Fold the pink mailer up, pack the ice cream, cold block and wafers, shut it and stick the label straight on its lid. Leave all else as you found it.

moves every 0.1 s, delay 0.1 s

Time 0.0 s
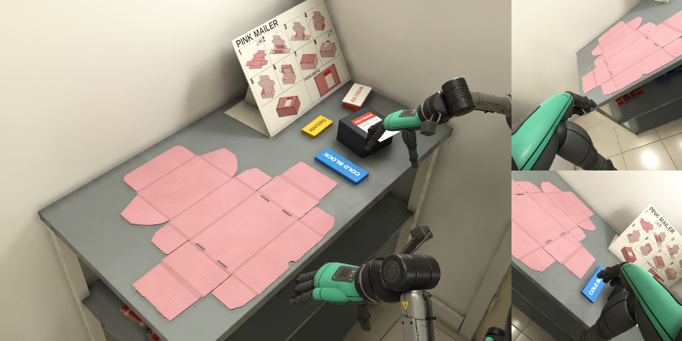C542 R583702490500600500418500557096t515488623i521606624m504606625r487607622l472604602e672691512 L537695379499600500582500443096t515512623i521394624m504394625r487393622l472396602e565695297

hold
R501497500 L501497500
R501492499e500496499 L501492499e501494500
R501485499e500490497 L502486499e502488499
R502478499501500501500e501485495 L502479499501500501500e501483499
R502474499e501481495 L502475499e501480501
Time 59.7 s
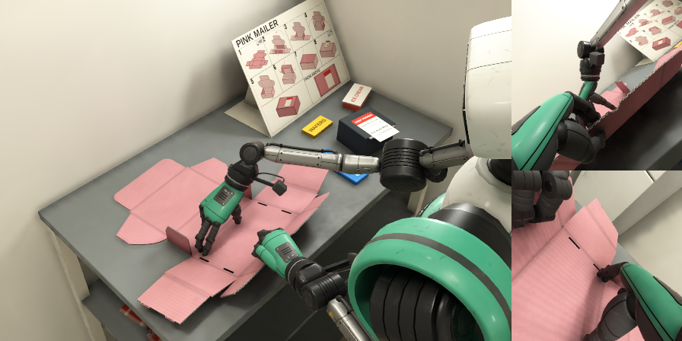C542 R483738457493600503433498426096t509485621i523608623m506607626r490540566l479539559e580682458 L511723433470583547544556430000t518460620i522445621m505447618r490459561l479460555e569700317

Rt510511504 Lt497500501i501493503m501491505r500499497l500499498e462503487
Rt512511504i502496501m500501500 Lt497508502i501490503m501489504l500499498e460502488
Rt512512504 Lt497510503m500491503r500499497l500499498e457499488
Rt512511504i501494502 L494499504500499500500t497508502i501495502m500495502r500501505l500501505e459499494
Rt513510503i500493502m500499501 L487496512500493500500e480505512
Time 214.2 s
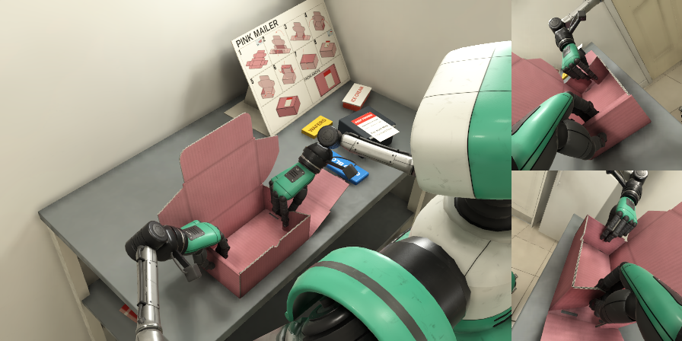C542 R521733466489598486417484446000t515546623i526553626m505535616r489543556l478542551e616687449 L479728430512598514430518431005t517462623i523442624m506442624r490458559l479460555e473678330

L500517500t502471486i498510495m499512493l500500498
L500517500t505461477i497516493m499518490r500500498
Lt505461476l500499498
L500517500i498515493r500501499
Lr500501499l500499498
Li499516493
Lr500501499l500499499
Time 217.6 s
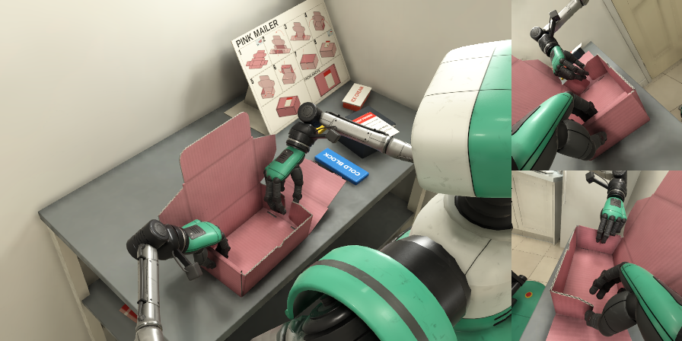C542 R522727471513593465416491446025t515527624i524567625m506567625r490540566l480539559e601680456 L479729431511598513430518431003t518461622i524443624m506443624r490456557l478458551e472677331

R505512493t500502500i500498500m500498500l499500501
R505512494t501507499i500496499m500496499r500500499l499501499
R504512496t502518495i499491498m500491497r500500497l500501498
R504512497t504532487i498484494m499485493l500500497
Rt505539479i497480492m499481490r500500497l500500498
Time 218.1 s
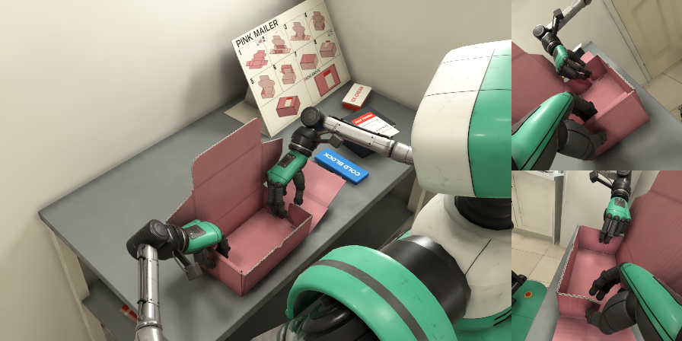C542 R523728468513593465416491446008t516537622i523561624m506561624r490540564l479539557e604681455 L479729431511598513430517431003t518461622i524443624m506443624r490456557l478458551e472677331

Rt504530482r500500497l500500498
Rt504529483i498487495m499483492l500501498
R504512499i498486494r500500497l500501498
Rt505529482i498485494m499482492l500501498
Rt505531481i497484493m501481491r500501497l500501498
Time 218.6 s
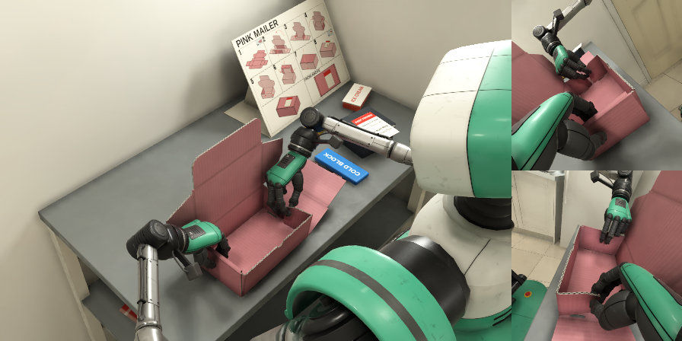C542 R523728468513593465417491445000t515545620i523554623m504558623r490540560l479540554e603681455 L479729431511598513430518431003t518461622i524443624m506443624r490455557l478458551e472677331

R505513499r500501497l500501498
hold
Ri500482492m500481490r500501498l500501498
hold
R506513500498502497500
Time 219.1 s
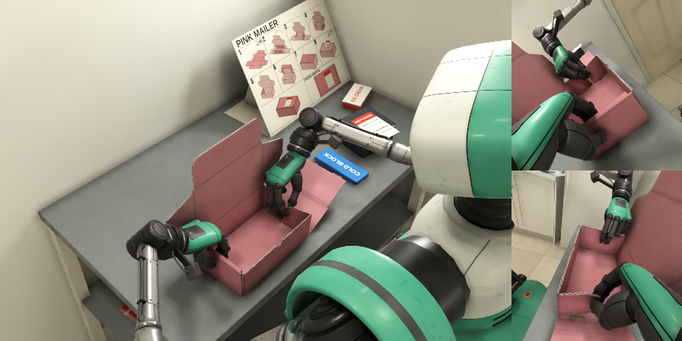C542 R522728468513593466417491445000t515544620i520555623m505558623r490541557l479542552e602681455 L479729431512598513430518431003t518461622i524442624m506443624r490455557l478458551e472677331

R506514500500502499500
R506515501502501501500r499501499
R506515501503501502500
R506515501503501503500 Lt503462478r500501499
R506515501503502503500
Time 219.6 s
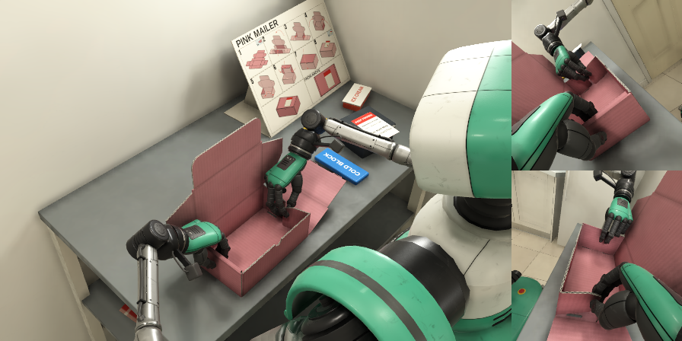C542 R522729468507595471417489445000t515545620i521555624m505558624r490542556l479542551e606683454 L479729431512598513430518431003t518461622i524442624m506443624r490455557l478458551e472677331

R506515501503501502500
hold
hold
hold
L500509499t502471485i497513494m499513493
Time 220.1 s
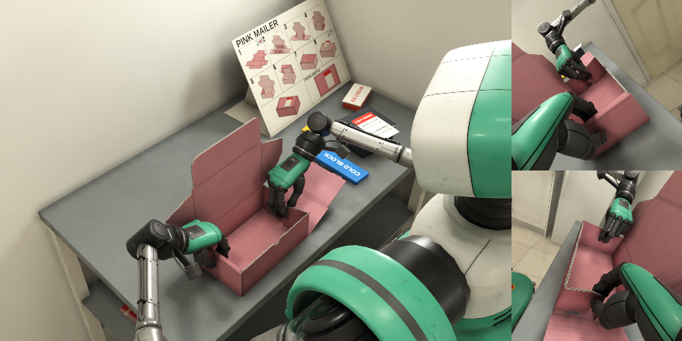C542 R522730469501597475418487445000t515546620i521555624m505558624r490542556l479542551e608684453 L479729431512598513430518431003t517461623i524442624m506443624r490456557l478458551e472677331

L500511499t500489496i499504498m500505498
L500513499t500501500i500499500m500499500r500500501
L500515499t500501500i501499500m500499500r500500501
L500516499t500501500i500498500m500498500r500500501
L500517498t500501500i500498500m500498500
L499518498t500502499i500497500m500497500
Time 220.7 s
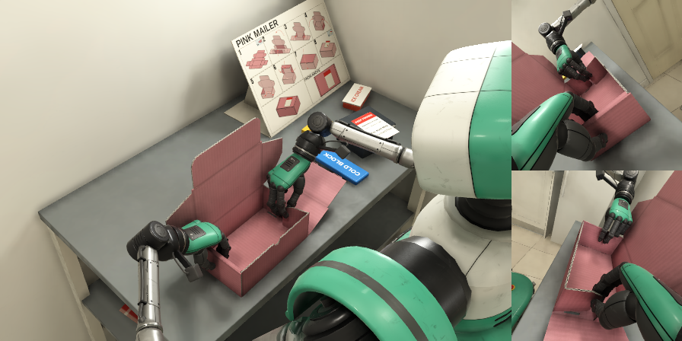C542 R522730469501597475418487445000t515546620i521555624m505558624r490542556l479542551e608684453 L479729431511598515430519431009t518464623i524440624m506441624r490455557l478458551e473677330

L499519498i500499500m500499500r500500501
Li500501500
Li500503500
hold
Lt500499500
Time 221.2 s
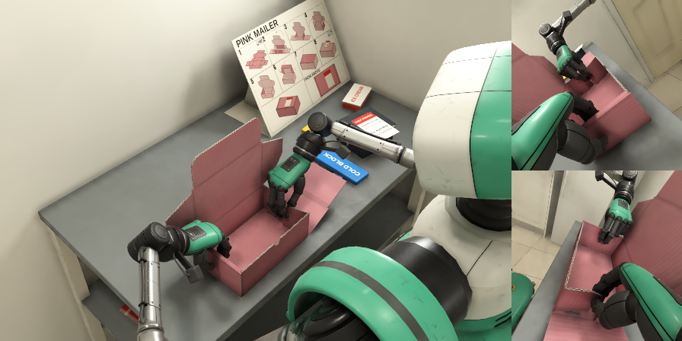C542 R522730469501597475418487445000t515546620i521555624m505558624r490542556l478542551e608684453 L479729431511598516430519431011t518466622i524440624m506440624r490455556l478458551e473678330

hold
Lt497505502i500496501m500498501r500504510l501503509
Lt498500501i499498501m500500501r500504509l501503508
Lt499488497i498505499m500506498r500503507l501501505
Lt503471488i497515495m499515493r500500503l500499499
Lt505461478i497521491m499520489r500499500l501499497
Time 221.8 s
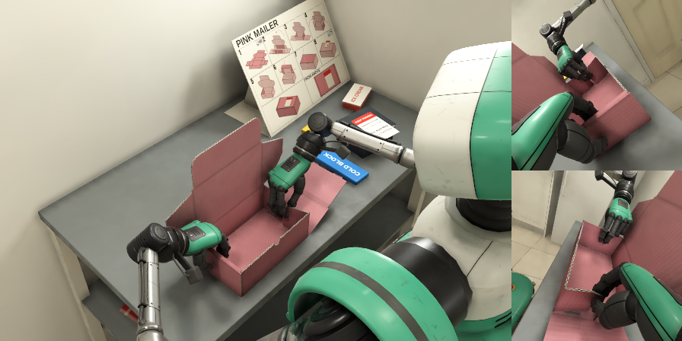C542 R522730469501597475417487445000t515546620i521555624m505558624r490542556l478542551e608684453 L479729431511598517430519431007t516463622i523441624m506441624r490459560l479461558e473678330

Lr500499499
R503513500 Lt505464479i497519491m500518490r500500498l501499498
Lr500500499l500499498
Ll500500498
Lr500501499l500500498
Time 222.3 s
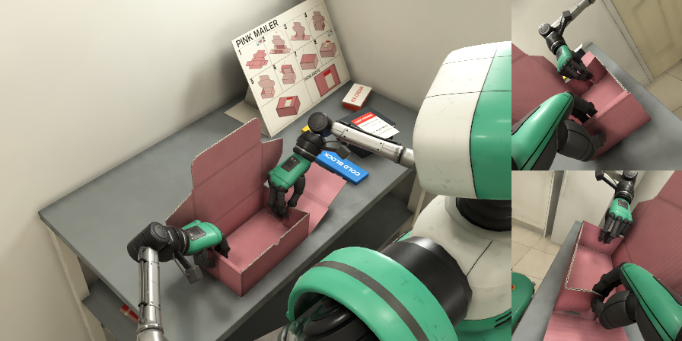C542 R522730469501597475418487445000t515547620i521556624m505558624r490542556l479542551e608684453 L479729431511598516430518431003t516462622i524443624m504444623r489456557l478459554e473677330

hold
L500518498l500499498
L500517498t502480492i498510497m501509496r500501500l500500499
L500516498t500499500i500500501m500501500r500500501l500500501
L499513498t500501500i500499500m500499500
L499509498t500501500i500498500m499498500
L501504498495498500500t500501499i500498499m500498499
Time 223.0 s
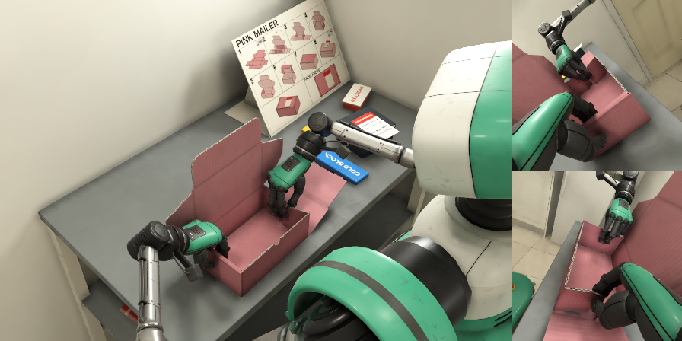C542 R522730469501597475418487445000t515546620i521556624m505558624r490542556l479542551e608684453 L479729431511598514430518431008t516464623i524441625m504442624r489455557l478459553e472677330

L505498498492495503500t500502499i500498499m500498499
L507495499490495506500i500498499
L505495501490497508500t500502500m500499500r500500499
L502497502492499507500r500500499
Lt500504502i500497501m502497501r501504508l501502506
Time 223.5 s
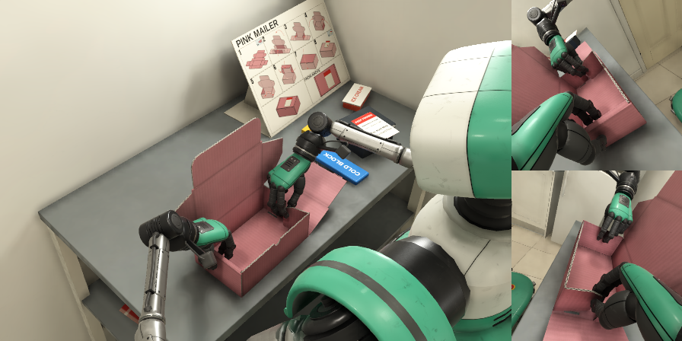C542 R522730469501597475418487445000t515546620i521555624m505558624r490542556l479542551e609684453 L481727430501600501433501425013t516466622i524438624m504438624r489455557l478459553e470674332

Lt500497500i499500500m502500500r501504507l501501505
Lt501490498i499504500m502504499r500502503l501500502
Lt501486496i499506499m501507498r500500497l501499497
Lt501486495i499507498m500508497r500500497l501499498
L500501502503500497500t503476488i498512495m499512494r500500497l500500498
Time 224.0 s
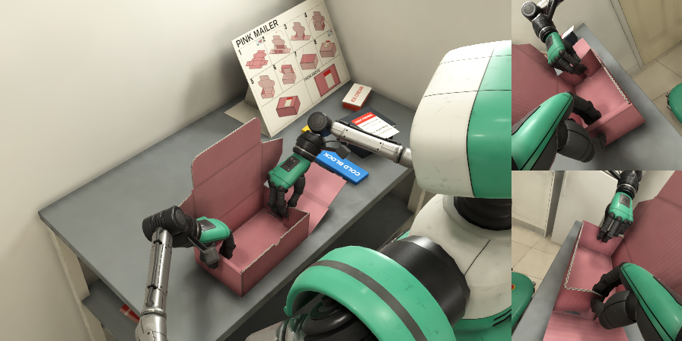C542 R522730469502597475418487445000t515546620i521555624m505558624r490542556l479542551e609684453 L481727429500600500433500425007t516462622i523440624m506440624r490459561l479460555e470674332

L500502502507500493500t504470484i498515494m499514493r500500497l500500498
L500503502510500490500t505468482i498515494m499514493
L500503501511500490500t505467481i498517493m500516492r500499497l500499498
L499503501511500490500t505466480m500517492l500499498
L499504501512500489500
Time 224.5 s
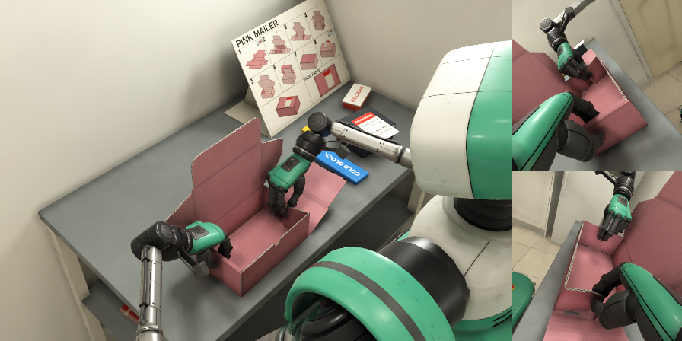C542 R522730469502597475418487445000t515546620i521555624m505558624r490542556l479542550e609684453 L480728429514598515435521427003t517459621i523442624m509442623r490458557l478459553e473678327

L500504501512500489500t504467481i497518492m496518490r499499499l500499498
L500504501511499490500
L501503502507499493500
hold
hold
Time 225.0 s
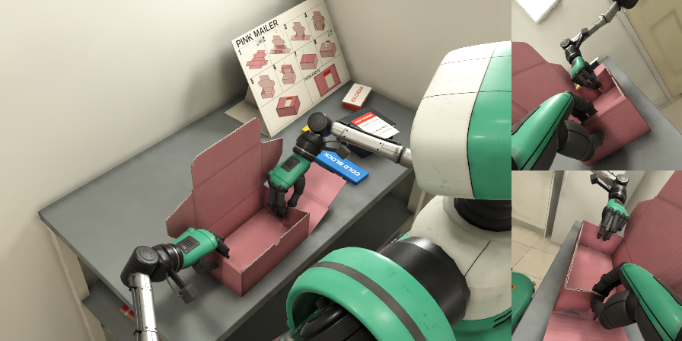C542 R522730469502597475418487445000t515546620i521555624m505558624r490542556l479542550e609684453 L480728429526592529439539431002t515458620i523441624m502441624r490457556l478458551e476681324

L501502505496500503500t506469482i497519491m503519489
L502503506491500507500
L503504506489500509500
L503505505490500509500e492490508
L503508505493500507500
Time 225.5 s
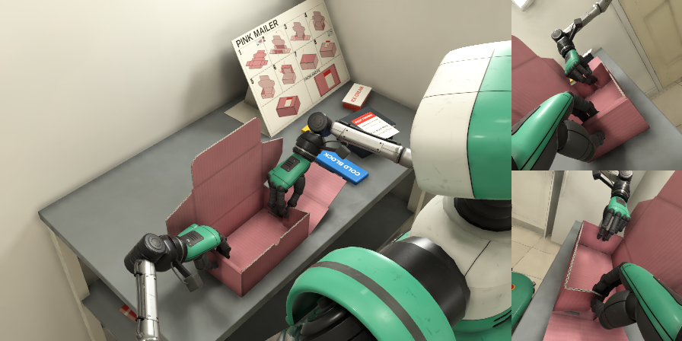C542 R522730469502597475418487445000t515546620i521555624m505558624r490542556l479542550e609684453 L480728429516597518435524428002t516459621i524441624m504441624r490457556l478458551e473678326

L502510504495500504500
L502513504496500502500t505467480i496518492m501518490
L502515503496500502500
L502517503497500502500
L502518504497500502500
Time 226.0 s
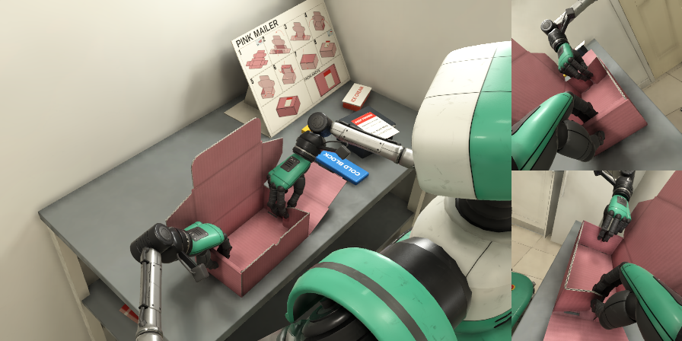C542 R522730469501597475418487445000t515546620i521555624m505558624r490542556l478542551e608683453 L480728429511599513434517427002t516459621i521441624m505441623r490457556l478458551e472676328

L502519504
hold
L501519503
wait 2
L501515503496499501500
L501511503495499503500
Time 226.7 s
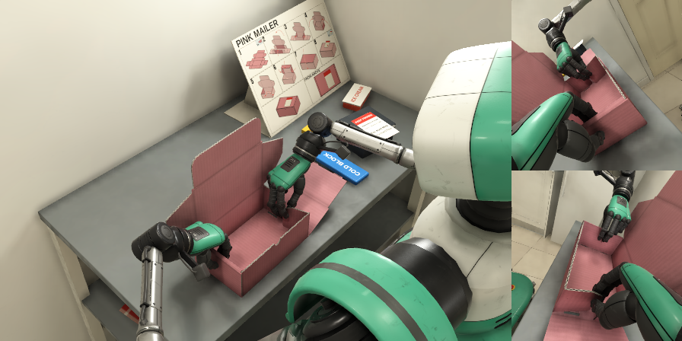C542 R522730469501597475418487445000t515546620i521555624m505558624r490542556l478542551e608683453 L480728429509599512433515427002t516459620i520441624m505442623r490457556l478458551e472676329

L501507504494499504500
L501504503494500503500t504475488i500514495m500513494
L501503503495500502500t501491496i500505498m500505498
L501502503497500502500t500500499i500499500m500499500
L501501503t500500499i499498500
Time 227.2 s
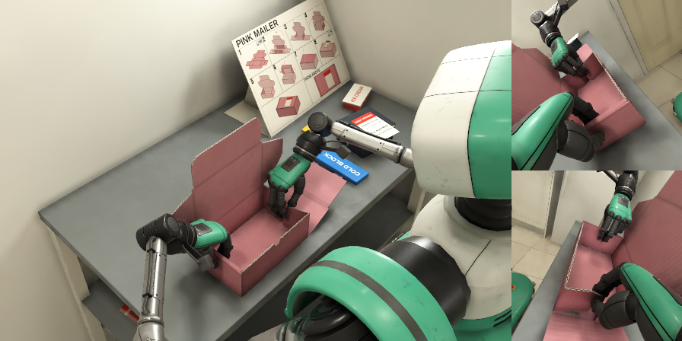C542 R522730469501597475418487445000t515546620i521555624m505558624r490542556l479542551e609684453 L481728429505600505433507426004t516461621i521442624m504442623r490457556l478458551e471675331

Lt500500499i499498500m500498500
L500501502t500500499i500497500m500497500
Li500498500
hold
Lt501498500
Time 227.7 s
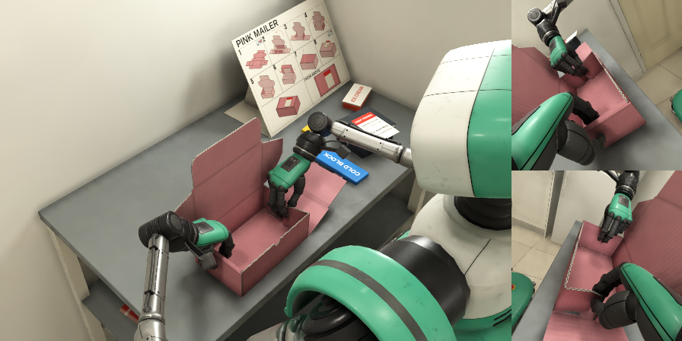C542 R522730469501597475418487445000t515546620i521555624m505558624r490542556l479542551e609683453 L481728430504600504433506426012t515464621i520437624m504437623r490457556l478458551e471675331

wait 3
Lt501497499m500501500
L499502503
hold
Lt500497498
Lt500496498
Lt500495497i500501499m500502499
Lt499505503i503497501m502498501r501502510l501503509
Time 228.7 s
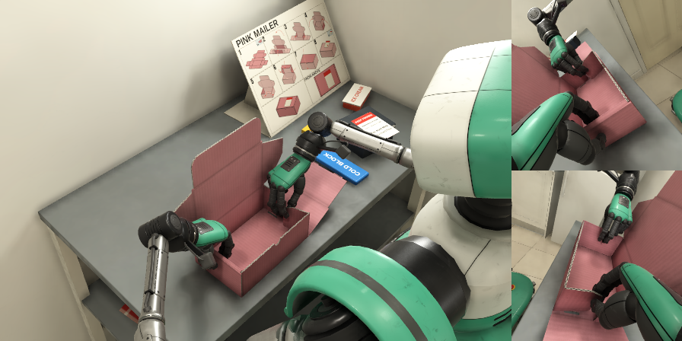C542 R522730469501597475418487445000t515546620i521555624m505558624r490542556l479542551e609683453 L481728430504600504433506426011t516463620i520437624m504437624r490457556l478458551e471675331

L499502502501499498500t500494500i503503499m502504499r501502508l501503507
L498503501505499495500t502479493i501511497m501511496r500501504l501501504
L497504499508500492500t505464480i498519492m499519491r500500497l501499498
L497504498510500490500t505465480i498516494m499516492r500500497
L497504499511500490500t505465480i499514495m499515493r500500497l500500498
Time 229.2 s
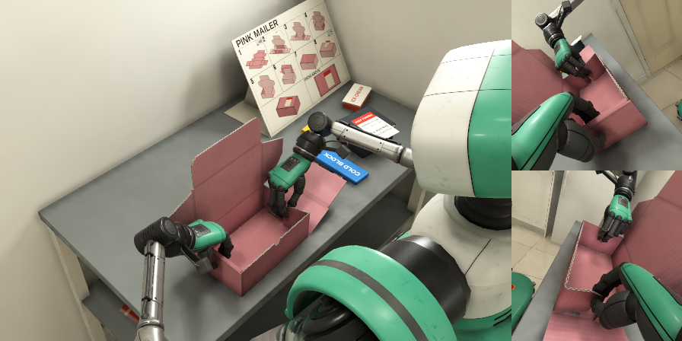C542 R522730469501597475418487445000t515546620i521555624m505558624r490542556l479542551e609683453 L480728430511599512434516427003t516460621i522442623m505442622r490459562l479460556e472677328

L496504499511499489500l500500498
L497504499510499490500i498516494m500516492r500499497l500500498
L497504500508499492500t505468481i497517493m502518491l500499498
L498503500505500495500
Li497518491m503519489r500499497l500499498
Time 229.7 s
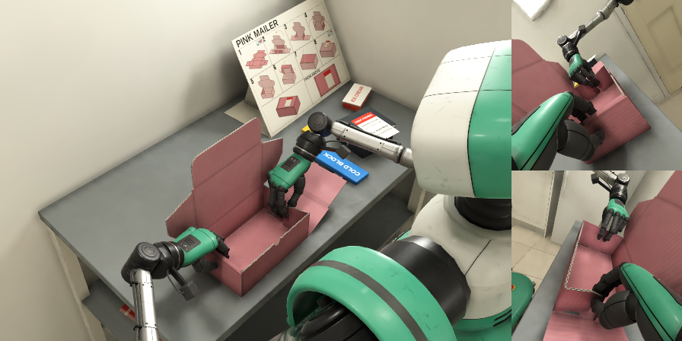C542 R522730469501597475418487445000t515546620i521555624m505558624r490542556l479542551e609683453 L480728429525593529438538431003t515458621i523440624m501440624r490458558l479459553e476681324

hold
L499502502500499499500
Lt504471483i499519492l500499499
hold
hold
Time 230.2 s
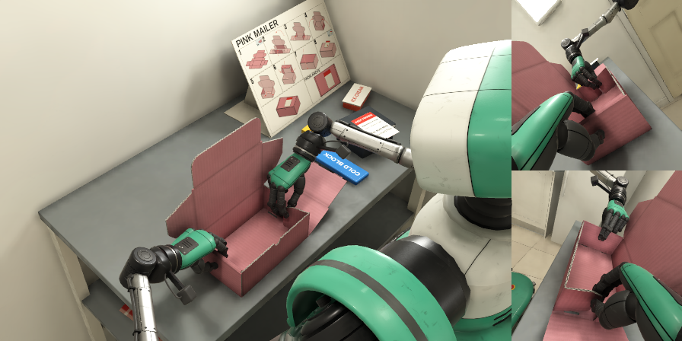C542 R522730469501597475418487445000t515546620i521555624m505558624r490542556l479542551e609683453 L480728429526592530439540432003t516457620i522440624m510440624r490457556l478458551e476681324

L499502501497500502500
L499502501495500504500
L499502501493500506500
L500502501493500506500
L499503501495501504500t504471483m495521488
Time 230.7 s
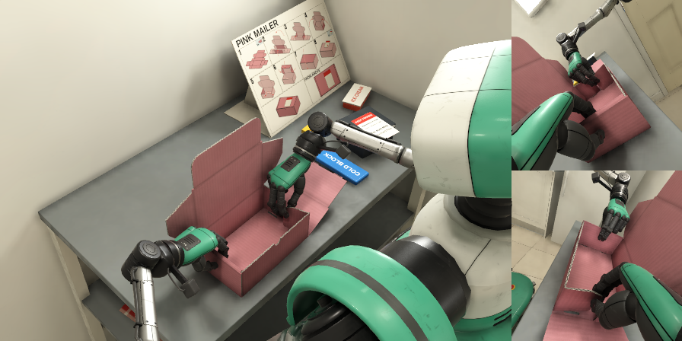C542 R522730469501597475418487445000t515546620i521555624m505558624r490542556l479542551e609683453 L480728429520595523437530429003t516457620i522440624m510440624r490457555l478458550e474679325

L499503500
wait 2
R503511499 L499503501
R502509500499500498500 L499503502
R501506500499500499500
R500504500500500499500
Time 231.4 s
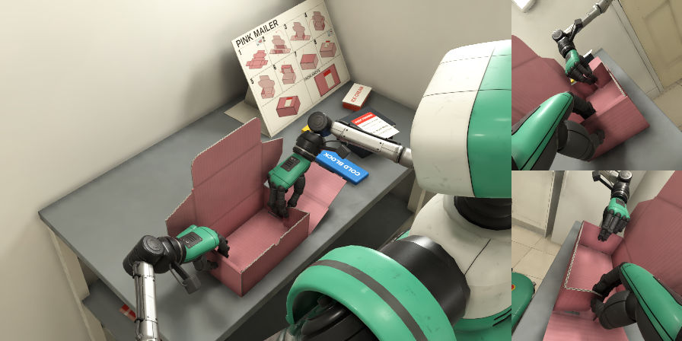C542 R522730469501597474418486445000t515546620i521555624m505558624r490542556l479542551e609684453 L480728429519596522436529429003t516457621i522440624m508440625r491457555l478458550e474679325

R500502500
R499500500500499500500
Lt505471483m497521487
R499500500500500500500
Rt505524486i499485493m500484491r500501499
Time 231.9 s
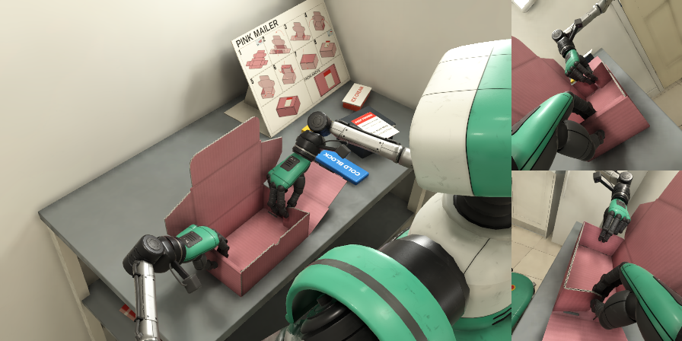C542 R522730469501597474418486444000t515546620i521555624m505558624r490542556l478542551e609684453 L480728429519596522436529429003t516457621i521440624m507440624r491457555l478458550e474679325

Rt504519490i500488495m500487493
hold
Rt502520490
Rt503522489i498487495m499485493 L500503501497500502500
L501504502494500504500e495494505
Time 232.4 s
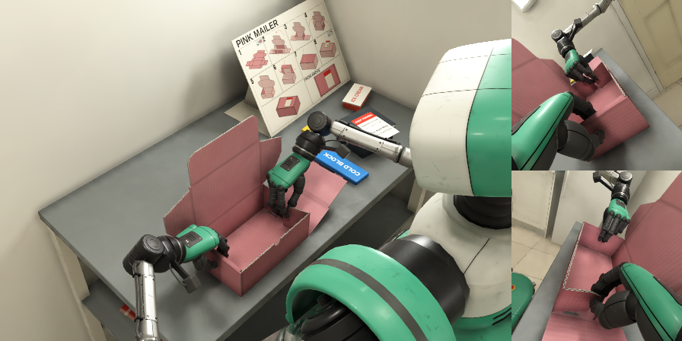C542 R522730469501597474418486444000t516545621i523555624m506557624r490543555l478542551e609683453 L480728429518596521436528429003t516457621i521440624m506440624r491457555l478458550e474679326

L501506503492500506500
Rt503525487i497486494m499484492 L502508503491500507500
Rt504529483i496483492m499482490 L502509502492500507500
Rt505532480i496481491m499480489 L502511502493500505500
Rt506534477i495481490m500479487 L501513502494500503500
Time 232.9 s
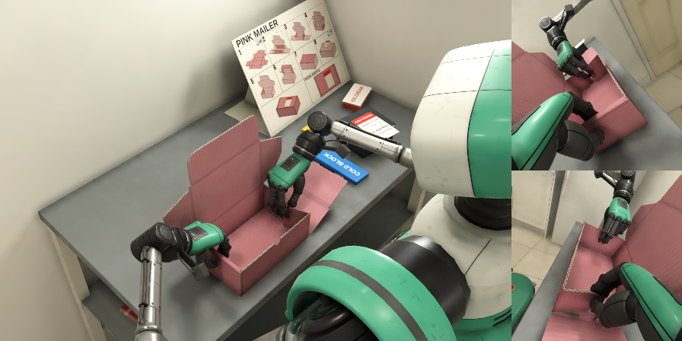C542 R522729469501597474418486444000t515546621i522555624m505557625r490543555l478542551e609684453 L480728430508599512434514426003t516458621i521440624m506440624r491457554l478458550e471676328

Ri497480490 L501514501494501502500t505469481i499518492m499518490r499499502
Rt507534478 L501515501495501502500
hold
hold
hold
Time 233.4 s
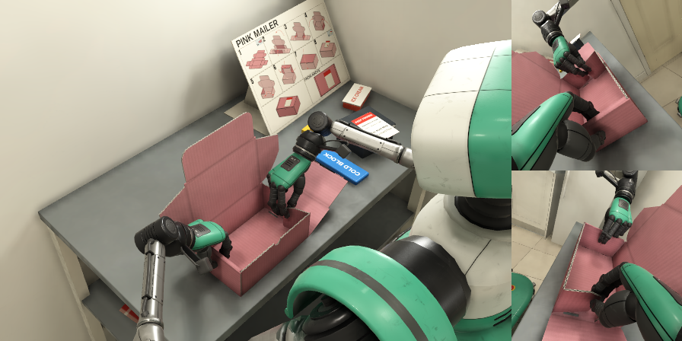C542 R522729469501597474418486444000t515546621i522555624m505557625r490543555l478542551e609684453 L480729430506599508433510426003t517459621i523441624m510441623r490457555l478458550e471675330

L501516499497500500500
L501517500496500501500
L501514500
R499502502 L501510500t503470483i498515494m495515492
L501507501t502477489i498511496m496512495
L501503502t501484493i499507497m498508496
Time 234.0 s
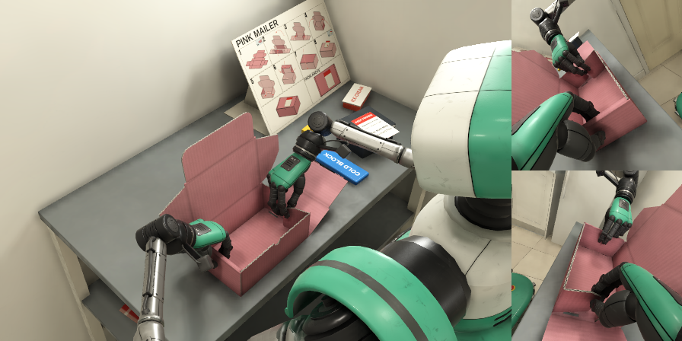C542 R522729469501597474418486444000t515546621i522555624m505557625r490543555l478542551e609684453 L480728430505600506433508426003t516459621i523441624m506441624r490457555l478458550e471675331

L501502502t501494498i499503499m501503499
L501501503t501500500i501500500m502500500
L501501502t501500500i500499500m502499500
Lt500500499i500498500m501498500
Lt500500499i500497500m501497500
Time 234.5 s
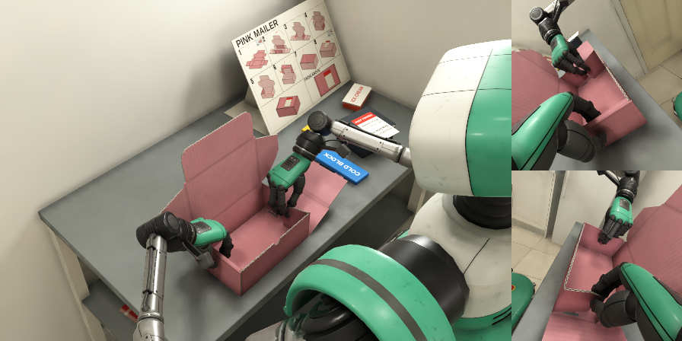C542 R522729469501597474418486444000t515546621i522555624m505557625r490543555l478542551e609684453 L480728431505600505433507426008t517462622i523440624m509439624r490457556l478458550e471675331

Lt500501499i500497500
Li500499500
Li500501500
Li500502500
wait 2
L500499500
hold
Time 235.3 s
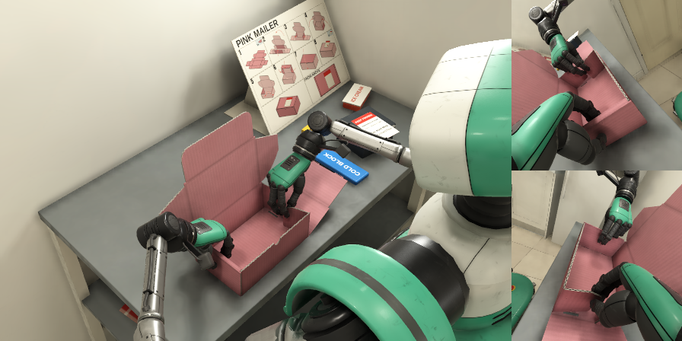C542 R522729469501597474418486444000t515546621i522555624m505557625r490543555l478542551e609684453 L480728431505600505433507426011t517464621i524439624m510437624r490457556l478458550e471675331

Lt500499499
Rt508534477i497479490m500478487
Lt501498499
Lt501498499
L500500499t498509504i500500502m496503502r500503511l501503509
L500501499t498510504
L499502499i500502501m497504501r500502509
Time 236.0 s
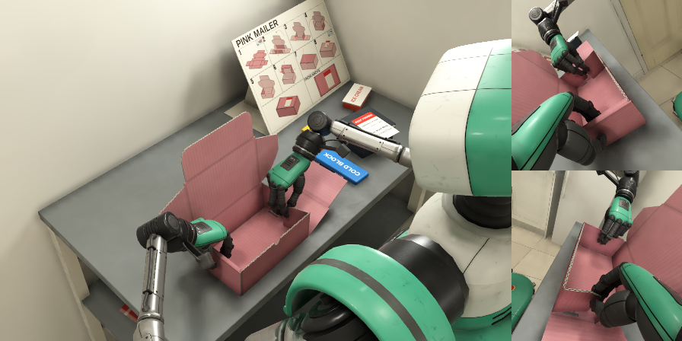C542 R522729469501597474418486444000t515546621i522555625m505557625r490543555l478542551e609684453 L480728430505600505433507426016t516470623i524439625m507439626r490460563l479461557e471675331

L499504499i500505500m499506500
Rt503519490i499489495m500489494 Li500506499m500501499
Rt500499500i500499500m500499500 L499505499t500493499i500502499m500503498r500500501
Ri500501500m500501500 L499505499t502479494i498508496m499509495r500500499l500500499
Rt500498500i499502500m500502500 L499505499t504464486i497516493m499516492r500499498l501500497
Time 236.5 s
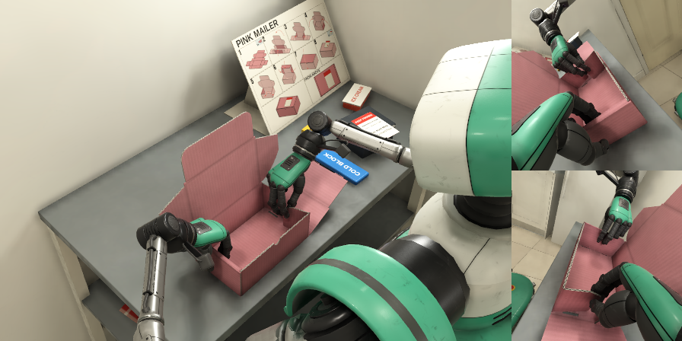C542 R522729469501597474418486444000t515544621i523556625m505558626r490543555l478542551e609684453 L480728431505600506433508426010t516466623i524442625m506442625r490460564l479461559e471675331

Rt500499500i499502500m500502500 L499505499t505461478i496521490m499521488r500500497
Rt500498500i499502500m500503500 Lt505465480r500500497
Rt500489502i500507500m500507500r500498504l500498503 Lt505464479i496520491m499520489r500499497l501500498
Rt500486503i501507500m501508500r500499504l500499503 Li497521490l500500498
Rt500489502i502505500m501504500r500498507l501498506 Lm500521488r500499497l500500498
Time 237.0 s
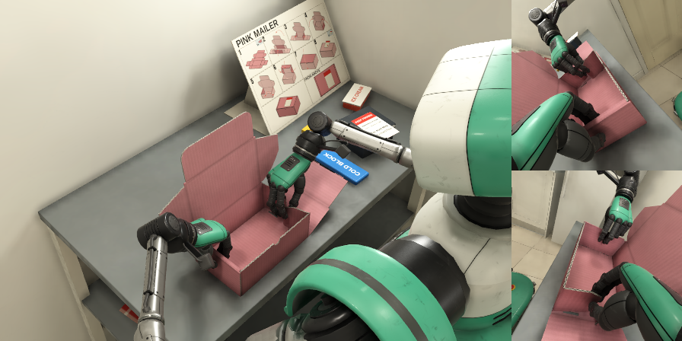C542 R522730469501597475418487444014t515535623i522563625m505565626r490541558l478541553e609684453 L480728430505600506433507426003t515461622i523444625m505443624r490458560l479461555e471675331

Rm501500500r500499504l500499504 Ll500500498
Rl500499504
Rt500499501r500500502l500499504 L499505499r500499498l500499498
R499502500500498501500t500497501i500502500m500501500r500500502l500500505
R498505500502494503500r500500502l500500505
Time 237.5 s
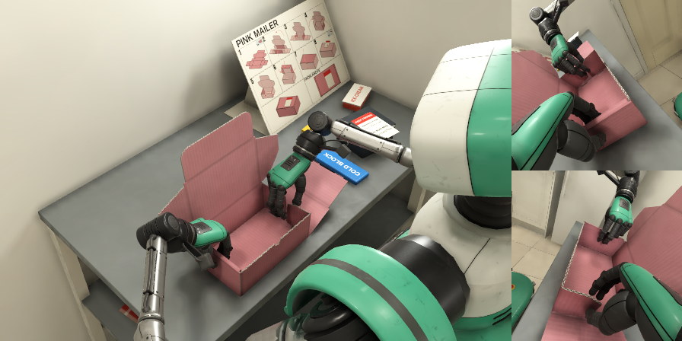C542 R522729469501597475419486444021t515529624i524565625m506565626r490540564l479539558e609684453 L480728431505600506433507426003t516462622i525444625m506444624r490457557l478460552e471675331

R498502501501494501500t500498500r500500502l500500505
R499493503496498495500m500501500r500500502 Ll500499499
R500480504494502493500
R501467504l501500500e501489510
R503461503500500500500t500499500i500501500m500501500l500500499 L499505498
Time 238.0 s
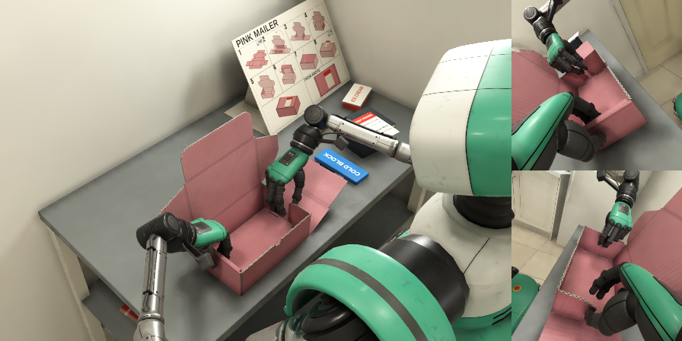C542 R522723470505596472420487442025t515527624i524566625m506567626r490540566l479539563e607681456 L480728431505600506433508426003t516462622i525444625m506444624r490457556l478459551e471675331

R505460504502500503500l500500498
R504469504503500503500i500501500l500500498
R502484502
Rl500500499
hold
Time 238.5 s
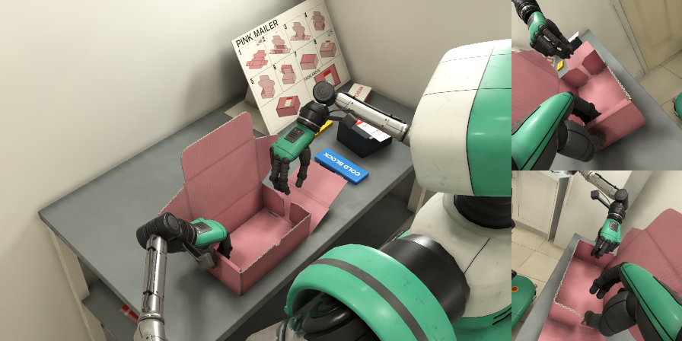C542 R524711472502597476420487441026t515526624i524567625m506568626r490540566l479539560e610678458 L480728431505600506433508426003t516462622i525444625m506444624r490457556l478459551e471675331

hold
R514488514498498507500 L500507499
R529477529497496513500 L500508500
R539478542496496517500
R539489545496495517500
R538500548495495516500
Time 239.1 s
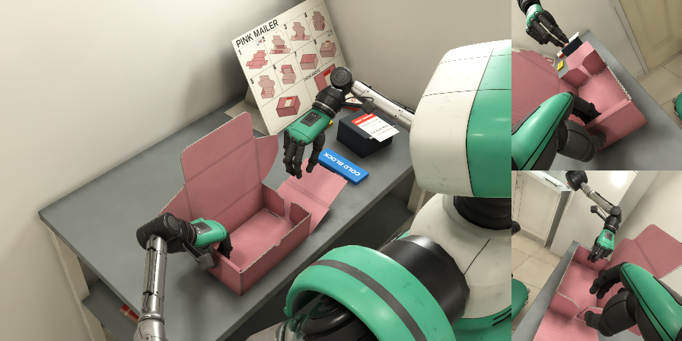C542 R534703483486595471427470439027t515526624i524568625m506568626r490540566l479539560e617676460 L480728431505600506433508426003t516462622i525444624m506444624r490457556l478459551e471675331

R536508547496495515500 L499508500
R528522538496496513500
R519534528497497510500
R510539516498498506500
R501537504
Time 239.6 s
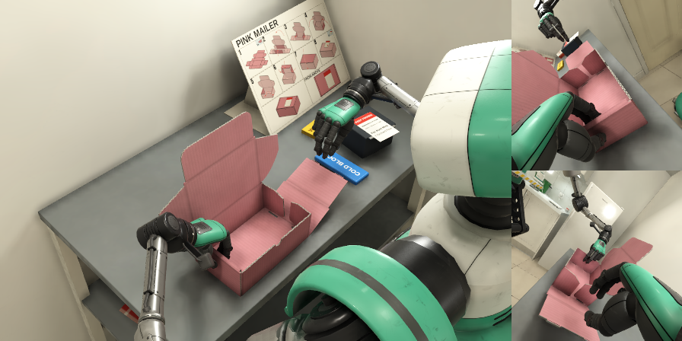C542 R548712501466587463440450437027t515526624i524568625m506568626r490540566l479539560e608669464 L480728431505600506433507426003t516462622i525445624m506444624r490457556l478459551e471675331

R495530497
R493522495
R492512495502500499500t500506500i500495500m500494500
R491503493503500498500
R491496492504500496500i500495500m500494500
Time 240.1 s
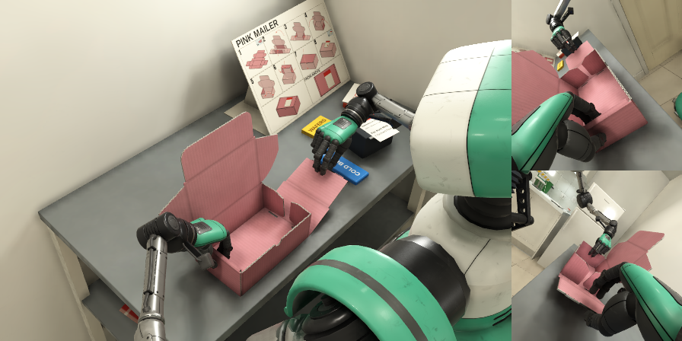C542 R546723499466587464441450436022t515528625i524565625m506565626r490540566l479539560e605671463 L480728431505600506433508426003t516462622i525445624m506444624r490457556l478459551e471675331

R492491493504500495500t500505500i500495500m500494500
R494492495504500496500t500505500i500495500m500494500
R496495498t500505500i500495500m500494500
R498498499t500505500i500495500m500494500
R498498500500500499500t500500499i500495500m500499500
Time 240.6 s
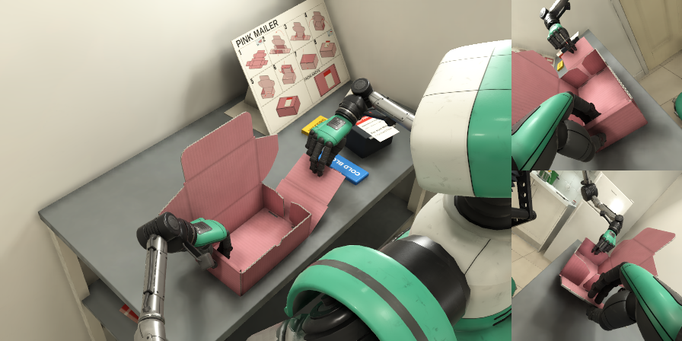C542 R543720496471591469439458433008t515535625i524558625m507557626r490540566l479539560e611675461 L480728431505600506433508426003t516462622i525445624m506444624r490457556l478459551e471675331

R493492495503500496500i500494500m500499499
R485482486507500493500t500503499i500498499m500497498e516503498
R478474478510500491500t502521493i498493496m499489495r500500498l500500498 Li494521489m499519489l500499500
R475471474511500490500t504537483i496487493m498482491r500500497l501500497
R473475473513500488500t507544474i495480490m498479487
